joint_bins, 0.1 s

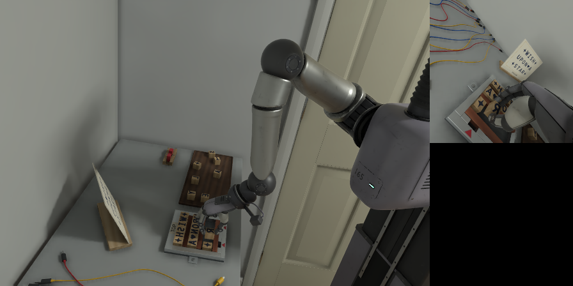R joints 123 -1 10 128 32 48 -7, 424 -134 858, 4 -2 -100, 94 -35 5, 21, tips 11 22 104, 20 55 106, 5 55 105, -8 36 47. Torso joints 821. Base. Camera 681 500 1495, -30 -82 -48, -95 27 14

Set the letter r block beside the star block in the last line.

127 128 128 128 129 130 129 19 128 128 128 128 128 128 128 128 128 128 128 128 128 128 128 128
